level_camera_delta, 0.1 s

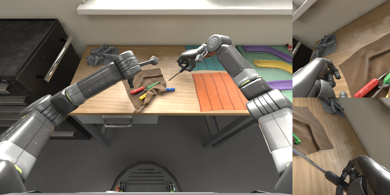R 212 515 542, 0 100 -1, -71 0 70, 6, tips 18 32 107, 18 60 108, 6 45 63, -10 43 56, -22 41 51. L -83 476 412, 0 100 0, 37 0 -93, 16, tips 17 -25 106, 17 -69 108, 6 -44 74, -10 -40 66, -22 -39 59. Base. Head 0 52. Camera 1338, 0 83 56, 100 0 0

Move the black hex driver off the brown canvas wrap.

R501517500500500499494t500506496i501492496m500499501r500500500l500500500 L529510504500492501499t500500500i500500500m500500500r500500500l500500500 B500500500 E499500
